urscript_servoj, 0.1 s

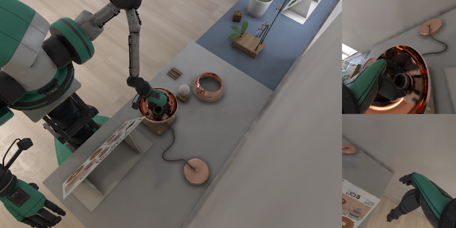R joints 118 66 -77 109 -97 89 -138, 501 -264 375, 0 1 -100, 100 0 0, 96, tips 15 -12 123, 21 106 124, 4 106 125, -13 107 122, -28 104 102. L joints -25 137 12 129 60 -51 115, 460 291 110, -1 0 -100, -85 -52 1, 44, tips 16 -17 125, 23 -75 125, 7 -76 125, -10 -40 61, -21 -39 55. Torso joints 242. Base. Camera 790 -115 1100, -24 39 -89, 78 63 6
servoj([2.0544, 1.1545, -1.3520, 1.8963, -1.6959, 1.5556, -2.4094]) # right
rq_move(0) # right
set_thumb([0.015, -0.012, 0.123]) # right
set_index([0.021, 0.106, 0.124]) # right
set_middle([0.004, 0.106, 0.125]) # right
set_ring([-0.013, 0.107, 0.122]) # right
set_little([-0.028, 0.104, 0.102]) # right
servoj([-0.4300, 2.3938, 0.2055, 2.2464, 1.0497, -0.8914, 2.0049]) # left
rq_move(138) # left
set_thumb([0.016, -0.017, 0.125]) # left
set_index([0.023, -0.075, 0.125]) # left
set_middle([0.007, -0.076, 0.125]) # left
set_ring([-0.010, -0.040, 0.061]) # left
set_little([-0.021, -0.039, 0.055]) # left
set_torso([0.242])
set_base([0.000, 0.000, 0.0000])

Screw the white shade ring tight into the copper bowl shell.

servoj([2.0529, 1.1536, -1.3532, 1.8950, -1.6970, 1.5541, -2.4098]) # right
servoj([-0.3019, 2.3335, 0.0113, 2.2490, 0.8806, -0.5282, 1.6524]) # left
rq_move(178) # left
set_thumb([0.016, -0.039, 0.119]) # left
set_index([0.022, -0.066, 0.124]) # left
set_middle([0.006, -0.064, 0.122]) # left
set_ring([-0.010, -0.040, 0.059]) # left
set_little([-0.020, -0.039, 0.054]) # left
set_base([0.000, 0.000, -0.0001])
